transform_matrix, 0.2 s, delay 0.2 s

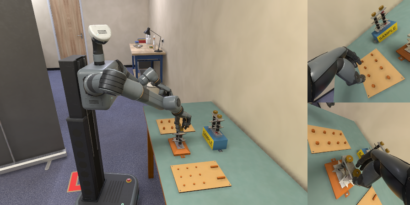R 549 -145 157, 0 -1 -100, 68 74 -1, 32, tips 17 22 123, 26 71 125, 6 71 125, -13 40 66. L 446 136 204, 0 -1 -100, -97 -25 0, 35, tips 17 -21 124, 26 -72 124, 6 -73 124, -13 -40 67. Base. Camera 478 -1142 754, -8 91 -40, 100 9 0
right matrix: -0.736 0.677 0.001 0.549 0.677 0.736 -0.008 -0.145 -0.006 -0.005 -1.000 0.157; gripper: 0.032; thumb: 0.017 0.022 0.123; index: 0.026 0.071 0.125; middle: 0.006 0.071 0.125; ring: -0.013 0.040 0.066
left matrix: 0.246 -0.969 -0.003 0.446 -0.969 -0.246 -0.005 0.136 0.004 0.004 -1.000 0.204; gripper: 0.035; thumb: 0.017 -0.021 0.124; index: 0.026 -0.072 0.124; middle: 0.006 -0.073 0.124; ring: -0.013 -0.040 0.067
base: 0.000 0.000 0.000

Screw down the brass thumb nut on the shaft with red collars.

right matrix: -0.956 0.293 0.002 0.548 0.293 0.956 -0.007 -0.146 -0.004 -0.007 -1.000 0.157; gripper: 0.033
left matrix: 0.246 -0.969 -0.002 0.446 -0.969 -0.246 -0.005 0.136 0.005 0.004 -1.000 0.204; thumb: 0.017 -0.021 0.123
